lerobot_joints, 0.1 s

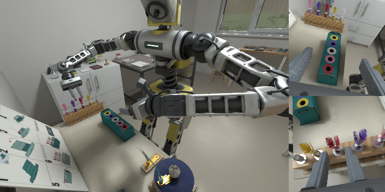R joints 58 72 -73 85 -55 71 -89, 428 -320 903, 2 67 -74, 100 -3 0, 27. L joints 45 70 -58 122 -51 46 -67, 349 106 1001, 1 -91 -42, -100 -2 0, 80. Torso joints 429. Base. Camera 601 463 1294, -58 -64 -50, -72 69 -4
{"right_j1.pos": 58.3, "right_j2.pos": 72.0, "right_j3.pos": -72.7, "right_j4.pos": 84.7, "right_j5.pos": -54.7, "right_j6.pos": 70.6, "right_j7.pos": -89.1, "right_grip.pos": 25, "left_j1.pos": 44.7, "left_j2.pos": 70.1, "left_j3.pos": -58.2, "left_j4.pos": 122.0, "left_j5.pos": -51.3, "left_j6.pos": 45.5, "left_j7.pos": -66.7, "left_grip.pos": 73, "t1.pos": 428.8, "forward.pos": 0.0, "left.pos": 0.0, "turn_left.pos": 0.0}

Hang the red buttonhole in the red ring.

{"right_j1.pos": 55.1, "right_j2.pos": 69.3, "right_j3.pos": -73.7, "right_j4.pos": 83.9, "right_j5.pos": -55.7, "right_j6.pos": 66.3, "right_j7.pos": -90.3, "right_grip.pos": 25, "left_j1.pos": 44.7, "left_j2.pos": 70.1, "left_j3.pos": -58.2, "left_j4.pos": 122.0, "left_j5.pos": -51.3, "left_j6.pos": 45.5, "left_j7.pos": -66.8, "left_grip.pos": 73, "t1.pos": 428.9, "forward.pos": 0.0, "left.pos": 0.0, "turn_left.pos": 0.0}
